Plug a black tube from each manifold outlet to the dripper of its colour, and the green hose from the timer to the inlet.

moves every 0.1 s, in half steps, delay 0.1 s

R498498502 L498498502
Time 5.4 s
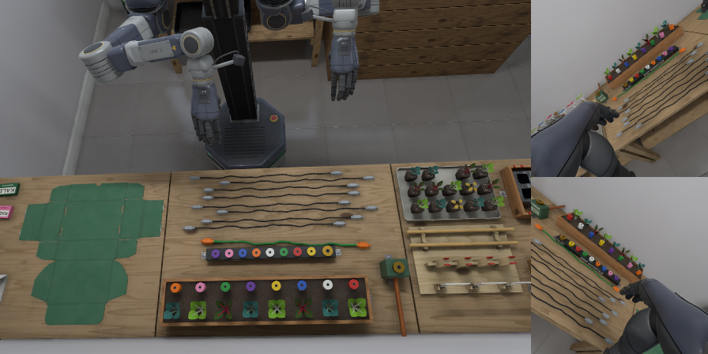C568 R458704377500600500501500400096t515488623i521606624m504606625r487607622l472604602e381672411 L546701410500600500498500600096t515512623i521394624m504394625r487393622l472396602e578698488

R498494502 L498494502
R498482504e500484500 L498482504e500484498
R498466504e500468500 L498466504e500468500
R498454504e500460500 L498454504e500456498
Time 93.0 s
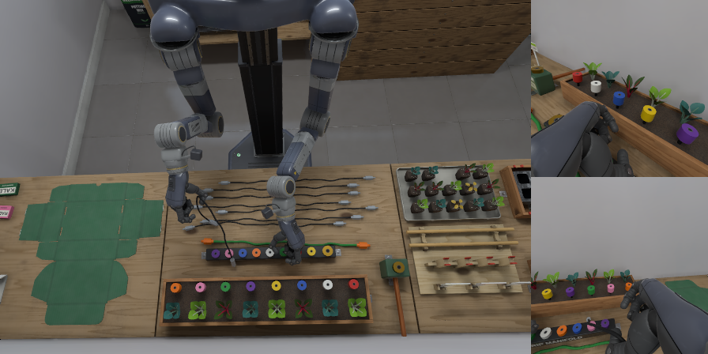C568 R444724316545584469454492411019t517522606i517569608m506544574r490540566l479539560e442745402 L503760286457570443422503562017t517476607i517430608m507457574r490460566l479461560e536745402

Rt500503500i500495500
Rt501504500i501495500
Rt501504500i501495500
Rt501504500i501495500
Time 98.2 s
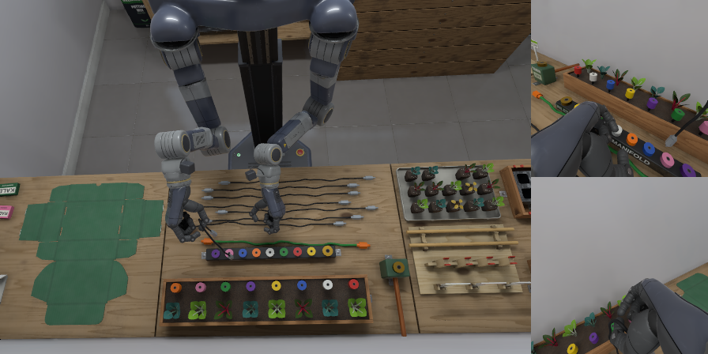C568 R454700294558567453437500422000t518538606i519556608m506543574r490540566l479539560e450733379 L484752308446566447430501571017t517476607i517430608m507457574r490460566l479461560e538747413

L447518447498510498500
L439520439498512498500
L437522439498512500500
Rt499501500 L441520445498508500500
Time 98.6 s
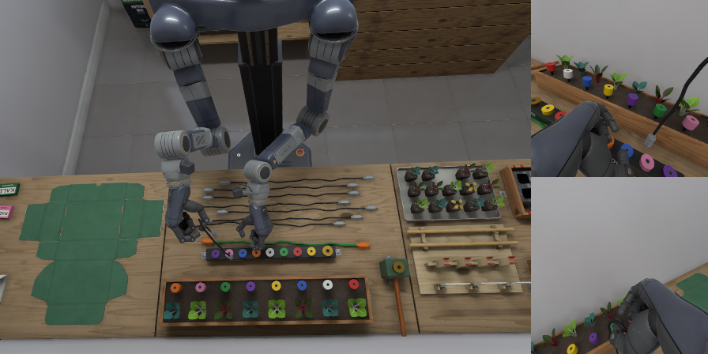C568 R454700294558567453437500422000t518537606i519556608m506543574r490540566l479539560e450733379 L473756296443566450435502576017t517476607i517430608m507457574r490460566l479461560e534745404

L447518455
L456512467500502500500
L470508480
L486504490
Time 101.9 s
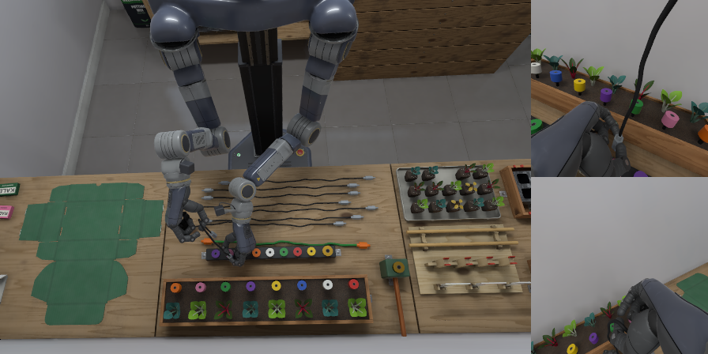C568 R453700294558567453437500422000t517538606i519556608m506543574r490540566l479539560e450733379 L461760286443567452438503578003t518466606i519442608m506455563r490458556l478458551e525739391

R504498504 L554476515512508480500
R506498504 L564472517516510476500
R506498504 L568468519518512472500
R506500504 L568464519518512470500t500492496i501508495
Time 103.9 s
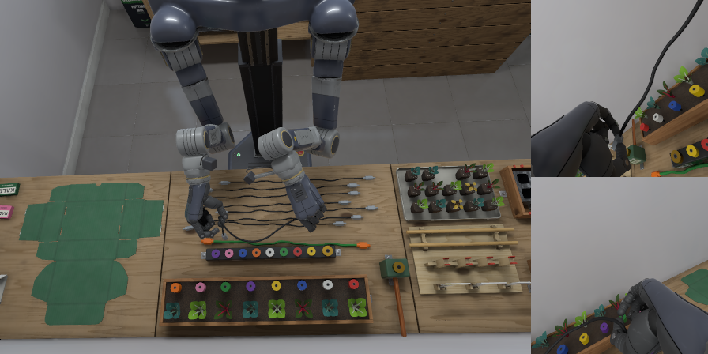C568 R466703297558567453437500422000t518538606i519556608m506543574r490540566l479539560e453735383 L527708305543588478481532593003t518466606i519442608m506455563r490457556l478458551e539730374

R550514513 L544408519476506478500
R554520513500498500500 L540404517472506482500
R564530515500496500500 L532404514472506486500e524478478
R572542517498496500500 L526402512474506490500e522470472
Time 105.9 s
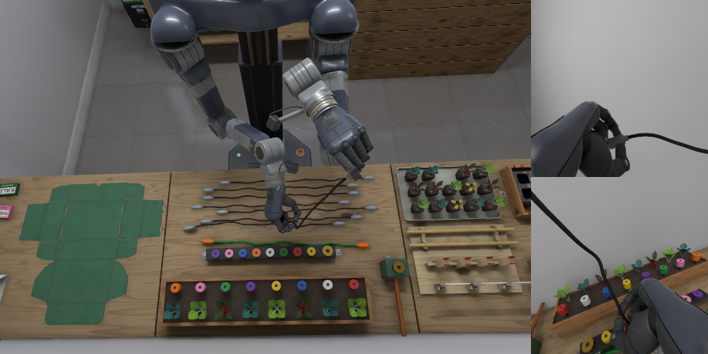C568 R515735307562566458443500418000t518538606i519556608m506543574r490540566l479539560e454743402 L542645310553554435500577563002t517466606i518443607m506455563r490457556l478458551e546707355

Lt501493497i501507497
R498498502
L498498504i501506497
Lt501494497
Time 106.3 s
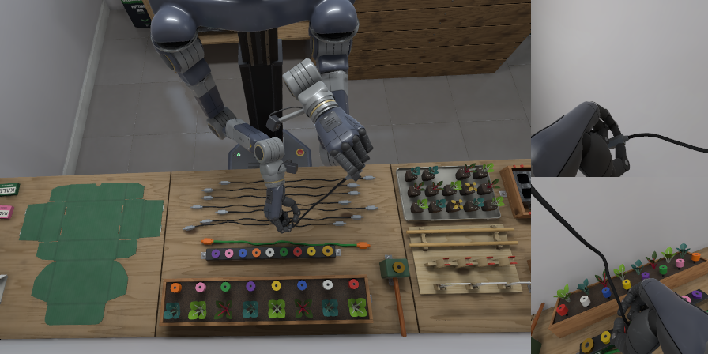C568 R515735307562566458443500418000t518538606i519556608m506543574r490540566l479539560e454743402 L542645310553554435500577563002t517466606i518443608m506455563r490457556l478458551e546707355

hold
hold
Lt501495498
hold
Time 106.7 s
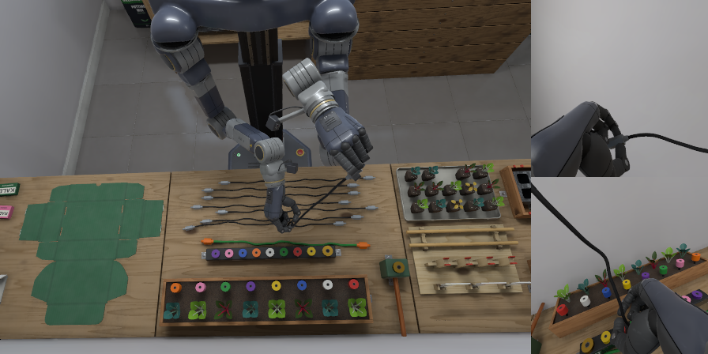C568 R515735307562566458443500418000t518538606i519556608m506543574r490540566l479539560e454743402 L542645310553554435500577563002t517466606i518443608m506455563r490457556l478458551e546707355

hold
hold
hold
hold
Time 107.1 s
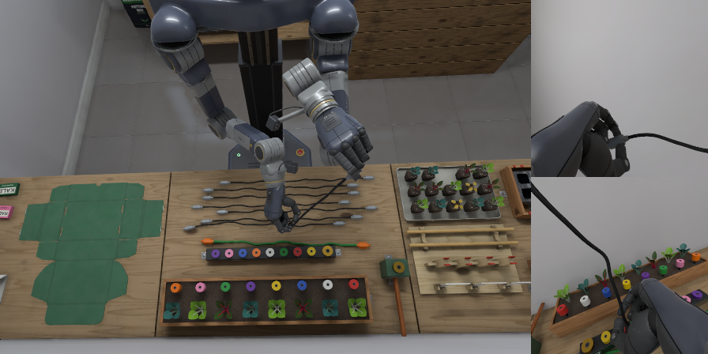C568 R515735307562566458443500418000t518538606i519556608m506543574r490540566l479539560e454743402 L542645310553554435500577563002t517467607i518443608m506455563r490457556l478458551e546707355

hold
hold
hold
Lt501494497
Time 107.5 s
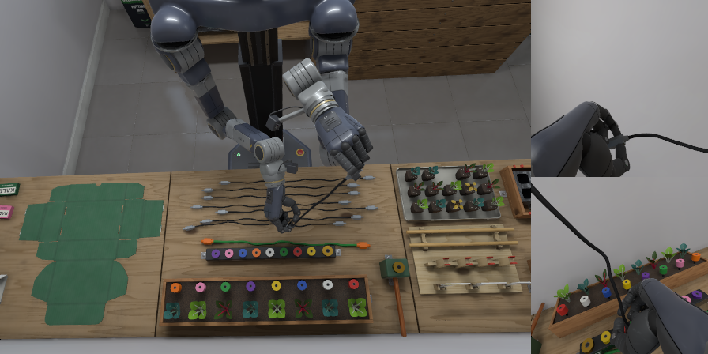C568 R515735307562566458443500418000t518538606i519556608m506543574r490540566l479539560e454743402 L542645310553554435500577563002t517467607i518443608m506455563r490457556l478458551e546707355

hold
hold
hold
hold
hold
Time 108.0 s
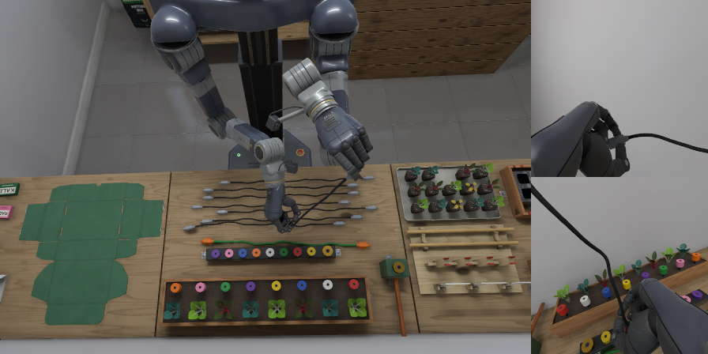C568 R515735307562566458443500418000t518538606i519556608m506543574r490540566l479539560e454743402 L542645310553554435500577563002t517467607i518443608m506455563r490457556l478458551e546707355

hold
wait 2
Rt500499500i500501500 Lt502493497
Rt500491502i499509500
Rt499486501i498513500
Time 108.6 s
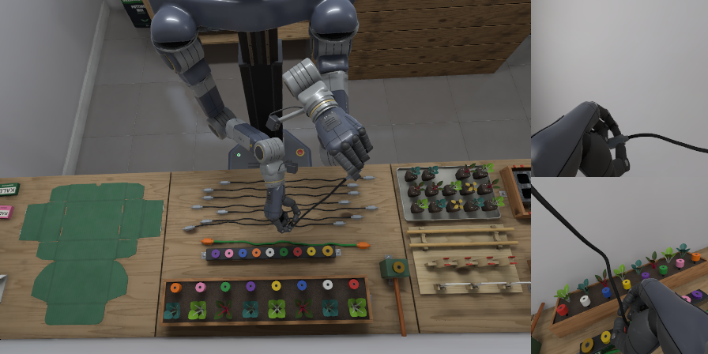C568 R515735307562566458443500418000t517538606i519556608m506543574r490540566l479539560e454743402 L542645310553554435500577563002t517467606i518443608m506455563r490457556l478458551e546707355

hold
hold
Rt500498499
hold
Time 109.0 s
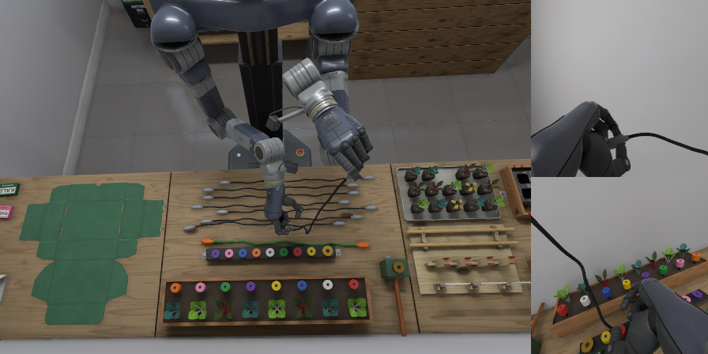C568 R515735307562566458443500418017t517524607i517569608m506543574r490540566l479539560e454743402 L542645310553554435500577563002t518467607i518443608m506455563r490457556l478458551e546707355

hold
hold
hold
hold
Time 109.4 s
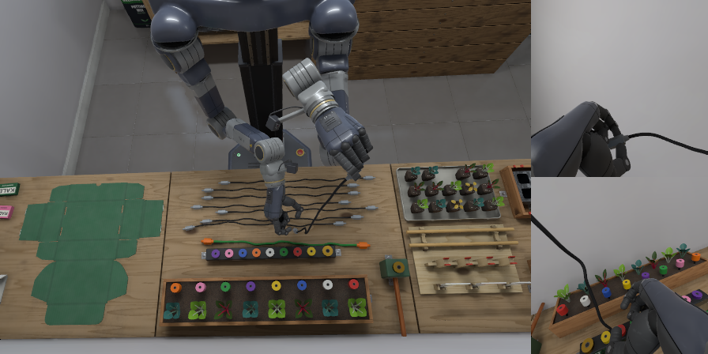C568 R515735307562566458443500418018t517524607i517569608m506543574r490540566l479539560e454743402 L542645310553554435500577563002t518467607i518443608m506455563r490457556l478458551e546707355

hold
hold
R490504510
R476512520
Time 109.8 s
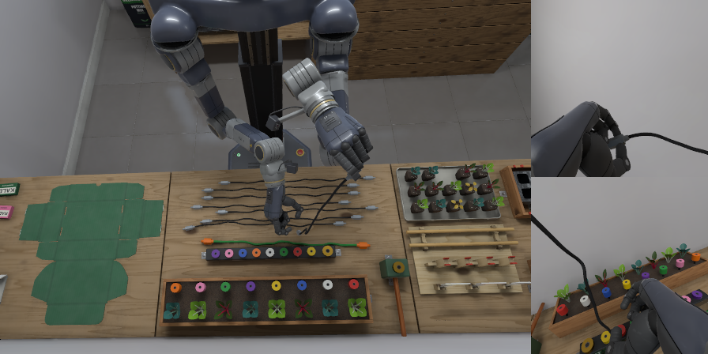C568 R515735307562566458443500418018t517524607i517569608m506543574r490540566l479539560e454744403 L542645310553554435500577563002t518467607i518443608m506455563r490457556l478458551e546707355

R470520528
R470528530
R476536528
R482540526
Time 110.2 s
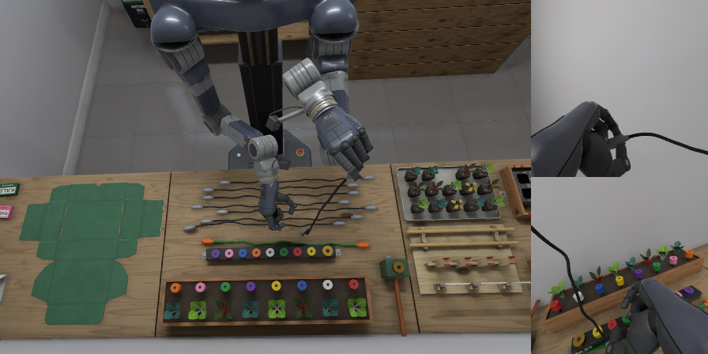C568 R509741313562566458443500418018t517524607i517569608m506543574r490540566l479539560e446746410 L542645310553554435500577563002t518467607i518443608m506455563r490457556l478458551e546707355

R486542524
R490540520
R492526514
R496510508
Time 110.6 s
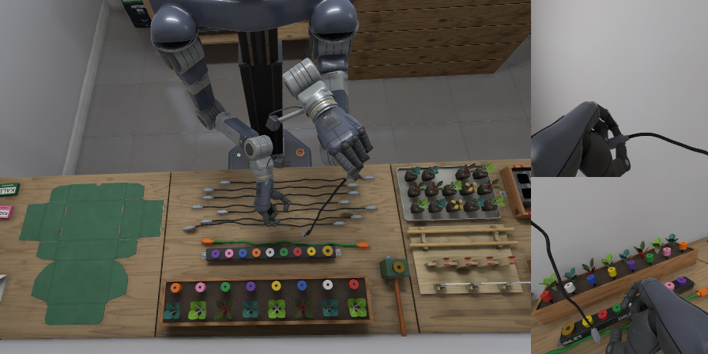C568 R506749317562566458443500418018t517524607i517569608m506543574r490540566l479539560e442747415 L542645310553554435500577563002t518467607i518443608m506455563r490457556l478458551e546707355

hold
hold
hold
hold
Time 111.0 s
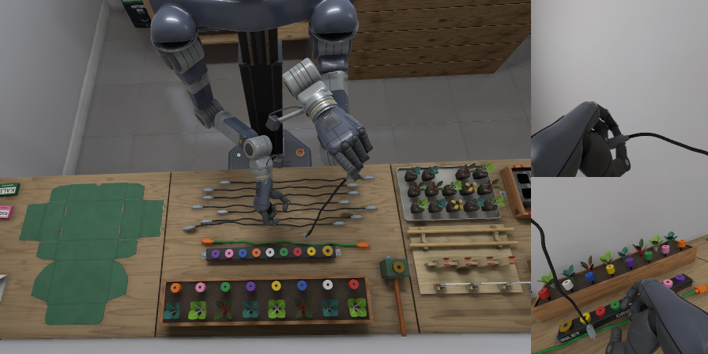C568 R506750318562566458443500418018t517524607i517569608m506543574r490540566l479539560e441747416 L542645310553554435500577563002t518467607i518443608m506455563r490457556l478458551e546707355

hold
hold
hold
hold
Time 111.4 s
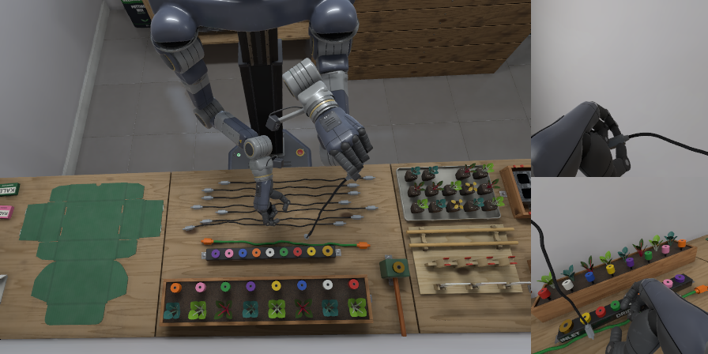C568 R506750318562566458443500418018t517524607i517569608m506543574r490540566l479539560e441747416 L542645310553554435500577563002t518467607i518443608m506455563r490457556l478458551e546707355

hold
hold
hold
hold
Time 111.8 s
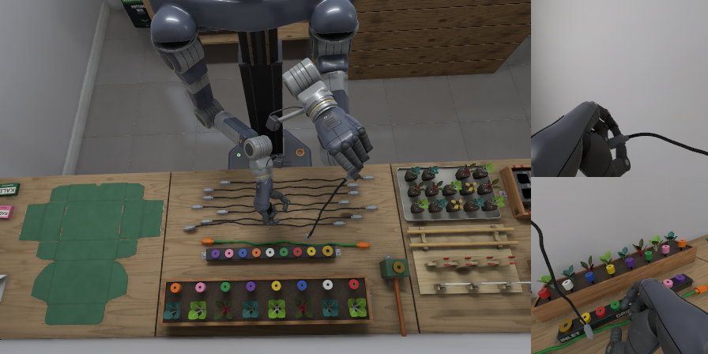C568 R506750318562566458443500418018t517524607i517569608m506543574r490540566l479539560e441747416 L542645310553554435500577563002t518467607i518443608m506455563r490457556l478458551e546707355

hold
hold
hold
hold
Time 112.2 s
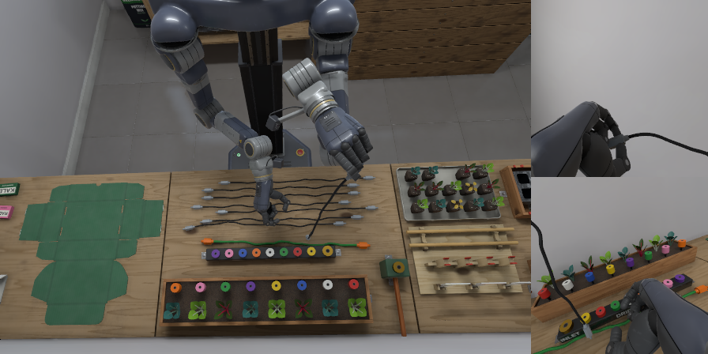C568 R506750318562566458443500418018t517524607i517569608m506543574r490540566l479539560e441747416 L542645310553554435500577563002t518467607i518443608m506455563r490457556l478458551e546707355

hold
hold
Lt500493497
hold
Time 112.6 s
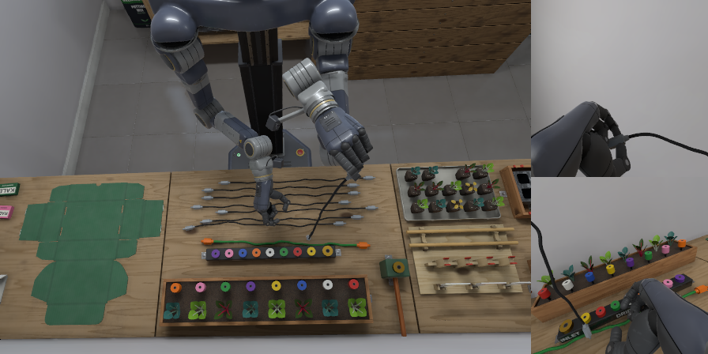C568 R506750318562566458443500418018t517524607i517569608m506543574r490540566l479539560e441747416 L542645310553554435500577563002t518467607i518443608m506455563r490457556l478458551e546707355

hold
hold
hold
hold
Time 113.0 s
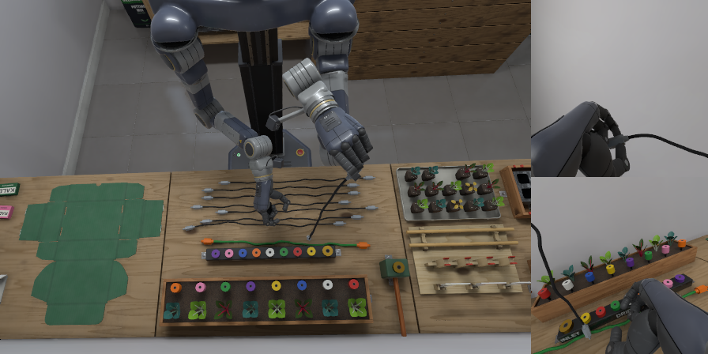C568 R506750318562566458443500418018t517524607i517569608m506543574r490540566l479539560e441747416 L542645310553554435500577563002t517466607i518443608m506455563r490457556l478458551e546707355

hold
hold
hold
hold
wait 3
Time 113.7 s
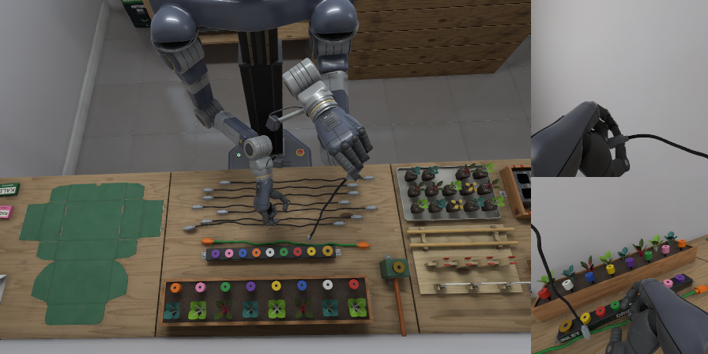C568 R506750318562566458443500418018t517524607i517569608m506543574r490540566l479539560e441747416 L542645310553554435500577563002t517466607i518443608m506455563r490457556l478458551e546707355

hold
hold
hold
hold
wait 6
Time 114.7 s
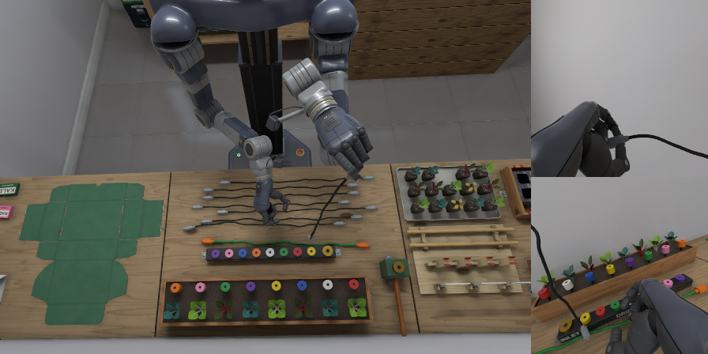C568 R506750318562566458443500418018t517524607i517569608m506543574r490540566l479539560e441747416 L542645310553554435500577563002t517466607i518443608m506455563r490457556l478458551e546707355

hold
hold
hold
hold
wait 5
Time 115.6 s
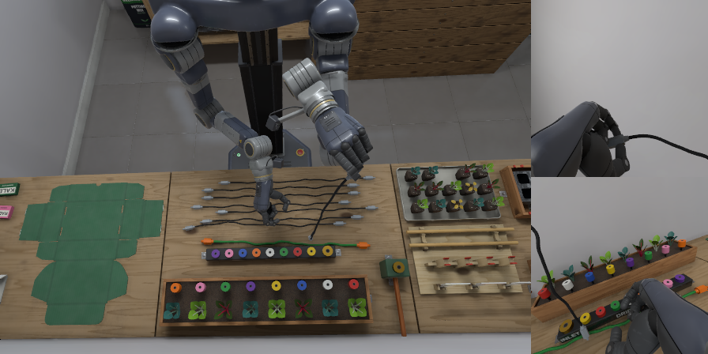C568 R506750318562566458443500418018t517524607i517569608m506543574r490540566l479539560e441747416 L542645310553554435500577563002t517466607i518443608m506455563r490457556l478458551e546707355

hold
hold
hold
hold
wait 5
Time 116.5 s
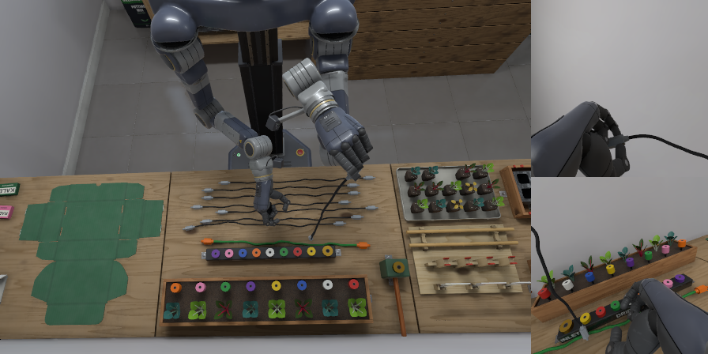C568 R506750318562566458443500418018t517524607i517569608m506543574r490540566l479539560e441747416 L542645310553554435500577563002t517466607i518443608m506455563r490457556l478458551e546707355

hold
hold
hold
hold
hold
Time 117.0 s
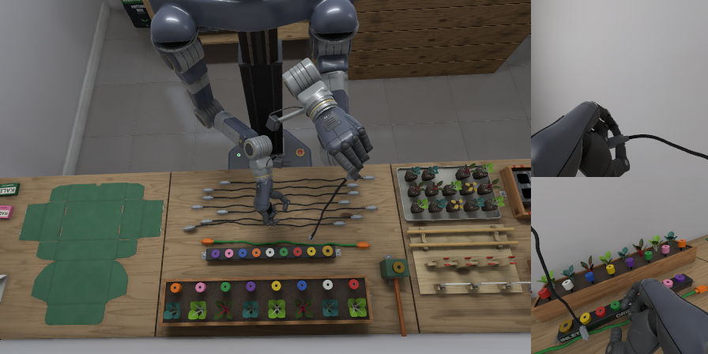C568 R506750318562566458443500418018t517524607i517569608m506543574r490540566l479539560e441747416 L542645310553554435500577563002t517466607i518443608m506455563r490457556l478458551e546707355

hold
hold
hold
R500500500500498500500
R508504494504494498500 L498494502
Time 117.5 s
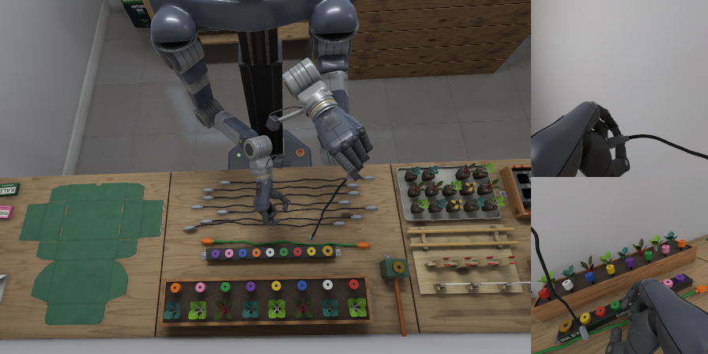C568 R506750318562566458443500418018t517524607i517569608m506543574r490540566l479539560e441747416 L542645310553554435500577563002t517466607i518443608m506455563r490457556l478458551e546707355

R516510488508490498500 L498490502
R522512484512488496500 L500488502
R526512482512488496500 L500486502
R526512482512486496500 L498484504
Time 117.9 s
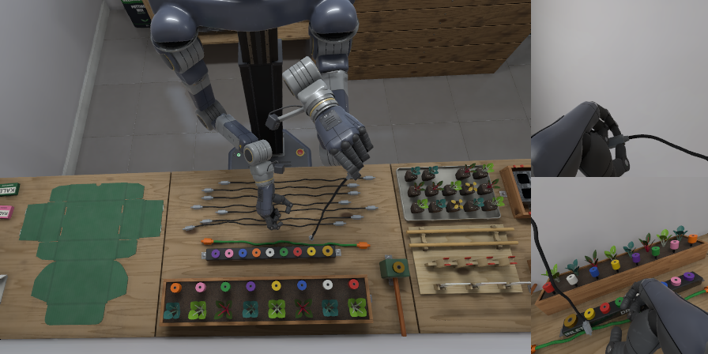C568 R509752315566567466449506414018t517524607i517569608m506543574r490540566l479539560e443747413 L542643310553554435500577563002t517466607i518443608m506455563r490457556l478458551e546705354

R524514484512486496500 L498484504
R524514484514486496500 L500484504
R524514482514486494500 L500484504
R526512482512486494500 L498488502
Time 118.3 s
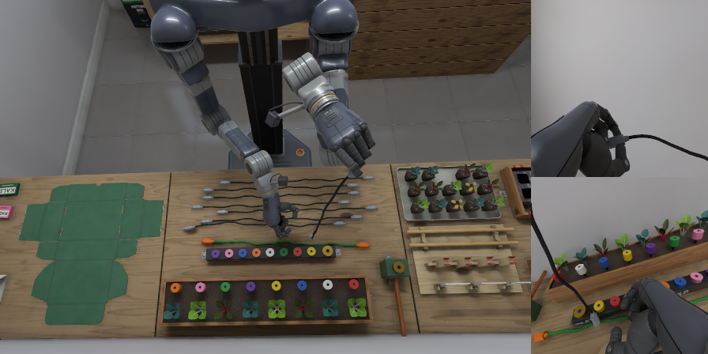C568 R515756312570568480458516411018t517524607i517569608m506543574r490540566l479539560e448746407 L542640310553554435500577563002t517466607i518443608m506455563r490457556l478458551e545702353

R524512484512488496500 L498488502
R522512486512488498500 L498488504
R518512488510490498500 L498490504
R510506494506494498500
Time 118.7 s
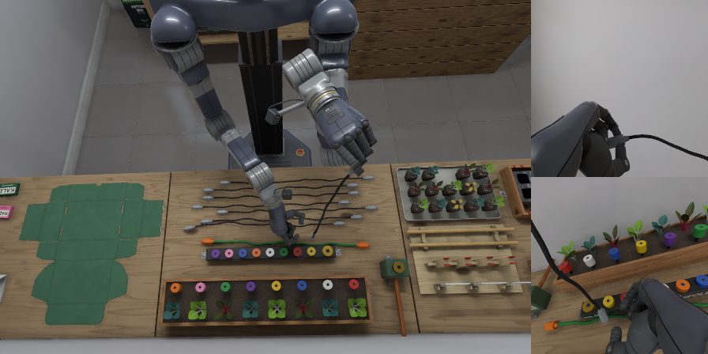C568 R521759308574567495469527409018t517524607i517569608m506543574r490540566l479539560e453743399 L542638310553554435500577563002t517466607i518443608m506455563r490457556l478458551e544699352

hold
hold
hold
hold
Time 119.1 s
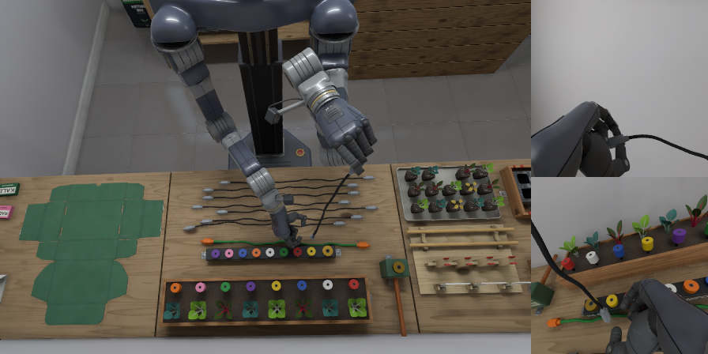C568 R522760307575566497471529409018t517524607i517569608m506543574r490540566l479539560e453742398 L542637310553554435500577563002t517466607i518443608m506455563r490457556l478458551e544699352

hold
R500500502
hold
hold
hold
